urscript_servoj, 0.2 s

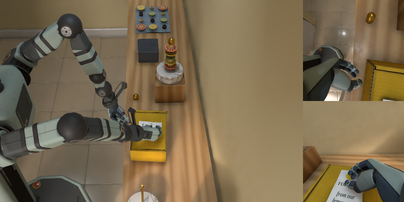R joints 117 3 28 92 1 21 37, 606 35 92, 15 75 -64, 94 -30 -14, 12, tips 13 27 104, 20 52 105, 5 51 105, -8 34 56. L joints 132 -1 13 118 3 3 149, 492 112 47, 68 -47 -56, 41 -39 82, 13, tips 12 -27 104, 20 -53 105, 6 -52 105, -8 -34 55. Torso joints 739. Base. Camera 542 -844 1219, 4 68 -74, 100 -6 0
servoj([2.0343, 0.0495, 0.4972, 1.6076, 0.0166, 0.3694, 0.6530]) # right
rq_move(218) # right
set_thumb([0.013, 0.027, 0.104]) # right
set_index([0.020, 0.052, 0.105]) # right
set_middle([0.005, 0.051, 0.105]) # right
set_ring([-0.008, 0.034, 0.056]) # right
servoj([2.3119, -0.0145, 0.2212, 2.0585, 0.0506, 0.0545, 2.6079]) # left
rq_move(213) # left
set_thumb([0.012, -0.027, 0.104]) # left
set_index([0.020, -0.053, 0.105]) # left
set_middle([0.006, -0.052, 0.105]) # left
set_ring([-0.008, -0.034, 0.055]) # left
set_torso([0.739])
set_base([0.000, 0.000, 0.0000])

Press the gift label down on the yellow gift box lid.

servoj([2.0280, 0.0477, 0.4952, 1.6014, 0.0191, 0.3650, 0.6527]) # right
rq_move(198) # right
set_middle([0.005, 0.064, 0.109]) # right
set_ring([-0.008, 0.033, 0.055]) # right
servoj([2.2627, -0.0188, 0.2161, 2.0009, 0.0492, 0.0457, 2.5998]) # left
set_index([0.020, -0.052, 0.105]) # left
set_base([0.000, 0.000, 0.0002])
